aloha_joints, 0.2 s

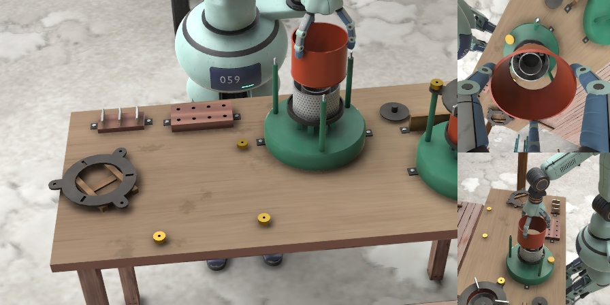R joints -30 1 110 -5 62 23, 341 188 309, 1 -1 -100, 99 16 1, 128, tips 0 -73 147, 61 35 147, -63 36 147. Torso joints 278. Base. Camera 1838 -93 1289, -75 2 -66, 8 100 -5
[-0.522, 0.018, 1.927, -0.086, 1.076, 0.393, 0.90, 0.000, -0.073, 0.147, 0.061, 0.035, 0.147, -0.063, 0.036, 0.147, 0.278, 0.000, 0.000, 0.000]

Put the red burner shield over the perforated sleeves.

[-0.521, 0.027, 1.996, -0.087, 1.005, 0.399, 0.80, 0.000, -0.059, 0.149, 0.043, 0.024, 0.149, -0.044, 0.023, 0.150, 0.278, 0.000, 0.000, 0.000]
